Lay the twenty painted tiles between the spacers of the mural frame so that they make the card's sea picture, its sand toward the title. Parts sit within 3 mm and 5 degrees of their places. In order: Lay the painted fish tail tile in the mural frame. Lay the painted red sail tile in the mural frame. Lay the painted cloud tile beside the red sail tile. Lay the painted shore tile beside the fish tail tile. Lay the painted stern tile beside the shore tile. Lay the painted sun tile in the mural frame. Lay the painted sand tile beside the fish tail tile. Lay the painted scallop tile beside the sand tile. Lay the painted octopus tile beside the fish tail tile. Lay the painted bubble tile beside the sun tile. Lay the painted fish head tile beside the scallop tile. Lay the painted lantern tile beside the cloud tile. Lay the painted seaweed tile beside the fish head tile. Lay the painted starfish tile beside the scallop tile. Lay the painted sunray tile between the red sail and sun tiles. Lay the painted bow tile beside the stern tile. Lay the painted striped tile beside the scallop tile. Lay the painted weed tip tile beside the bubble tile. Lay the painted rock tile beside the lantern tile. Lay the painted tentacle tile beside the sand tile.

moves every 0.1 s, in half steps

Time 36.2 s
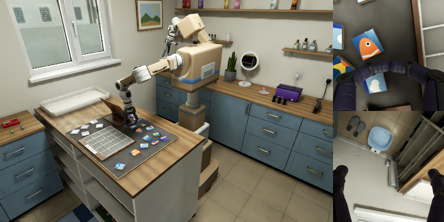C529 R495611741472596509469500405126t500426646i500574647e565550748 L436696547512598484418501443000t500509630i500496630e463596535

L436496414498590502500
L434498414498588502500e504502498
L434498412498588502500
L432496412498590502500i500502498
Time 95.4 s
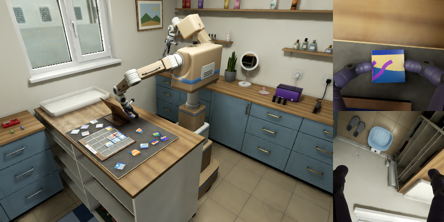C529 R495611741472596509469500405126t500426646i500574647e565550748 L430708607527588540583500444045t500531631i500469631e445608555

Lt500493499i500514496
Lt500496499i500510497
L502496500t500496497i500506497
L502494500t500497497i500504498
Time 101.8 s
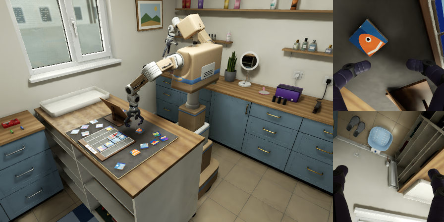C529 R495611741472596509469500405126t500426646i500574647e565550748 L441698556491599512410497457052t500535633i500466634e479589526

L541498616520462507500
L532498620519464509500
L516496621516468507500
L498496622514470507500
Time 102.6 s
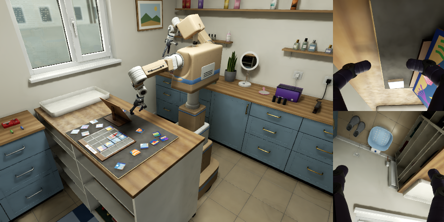C529 R495611741472596509469500405126t500426646i500574647e565550747 L435698606472593523436500424052t500535633i500466634e456600541

L417496583506484506500e427510585
L409496576504486506500
L404498566502490506500
L399504558502494504500
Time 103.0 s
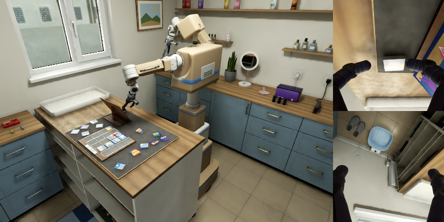C529 R495611741472596509469500405126t500426646i500574647e565550747 L414699622467592523443500418052t500535633i500466634e442601558

L413508544502496502500
L442510528
L471508514
L490502505
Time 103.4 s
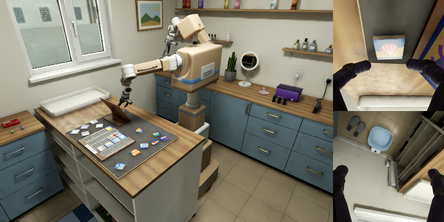C529 R495611741472596509469500405126t500426646i500574647e566550747 L402701627467591523444500417052t500535633i500466634e438603568

L500498500
hold
hold
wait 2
L502496498
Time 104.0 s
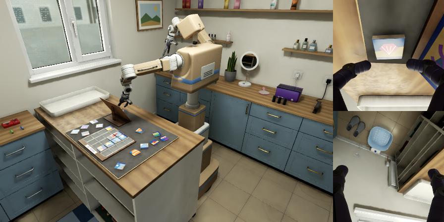C529 R495611741472596509469500405126t500426646i500574647e566550747 L402701627466591523444500417052t500535633i500466634e438603568

hold
hold
hold
L502510500
L500524502e493508520
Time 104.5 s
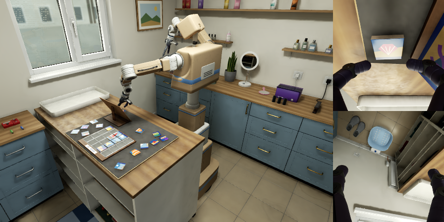C529 R495611741472596509469500405126t500426646i500574647e566550747 L401702627466591523444500417052t500535633i500466634e438604568

L500526502
L502520500
L504514498
L504508500t500494497i500505497
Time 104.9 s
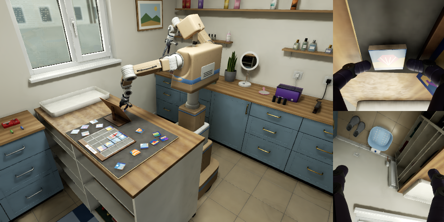C529 R495611741472596509469500405126t500426646i500574647e565550747 L401708627466591523444500417052t500535633i500466634e437606571

hold
hold
Lt500499500i500504499
Lt500492498i500516495
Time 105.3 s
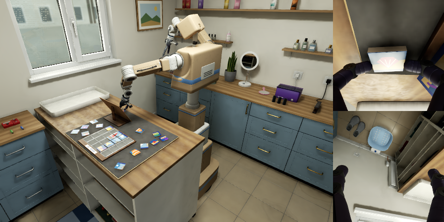C529 R495611741472596509469500405126t500426646i500574647e566550747 L401708627466591523444500417046t500531631i500468632e437606571

Lt500485495i500526489
Lt500483493i500528487
L504496498t500479490i500528485
L502492498i500529484
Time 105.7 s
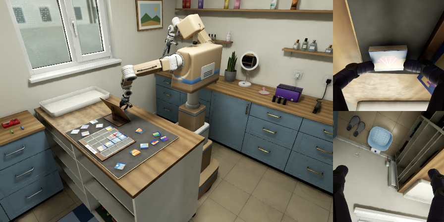C529 R495611741472596509469500405126t500426646i500574647e565550747 L401708627466591523444500417042t500530631i500471631e437606571

L502484500t500478489
L506474500
L520468493
L539466482
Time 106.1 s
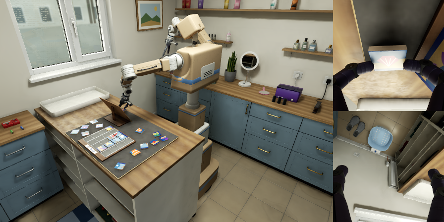C529 R495611741472596509469500405126t500426646i500574647e566550747 L403704626466591523444500417042t500530631i500471631e438604568

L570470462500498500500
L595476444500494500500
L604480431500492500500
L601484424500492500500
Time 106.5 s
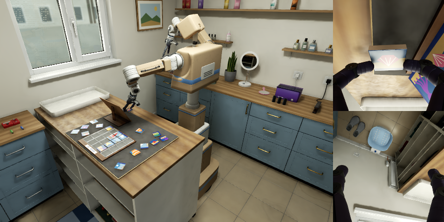C529 R495611741472596509469500405126t500426646i500574647e566550747 L420699615465591522447500415042t500530631i500471631e445602554

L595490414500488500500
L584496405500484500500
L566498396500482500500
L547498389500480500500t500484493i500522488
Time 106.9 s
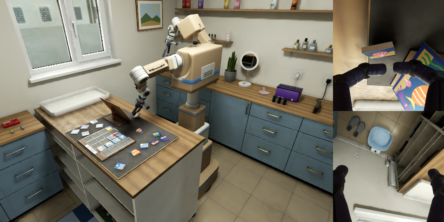C529 R495611741472596509469500405126t500426646i500574647e565550747 L438698595463591518457500410000t500511622i500494619e461598536

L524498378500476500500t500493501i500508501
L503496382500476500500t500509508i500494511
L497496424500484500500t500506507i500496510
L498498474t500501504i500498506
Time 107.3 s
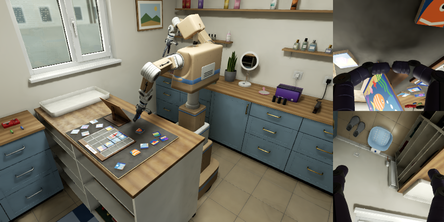C529 R495611741472596509469500405126t500426646i500574647e565550747 L440698572461591512471500404006t500515629i500493628e478590527

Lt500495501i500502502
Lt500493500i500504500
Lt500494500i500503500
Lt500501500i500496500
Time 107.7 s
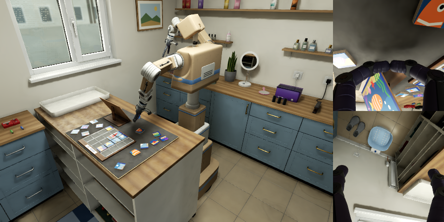C529 R495611741472596509469500405126t500426646i500574647e565550747 L440698572461591511471500404000t500509630i500495631e478590527

L502496504t500514500i500483500
L501496512500498500500t500523501i500472503
L500498526500496500500t500522503
L498498538500494500500
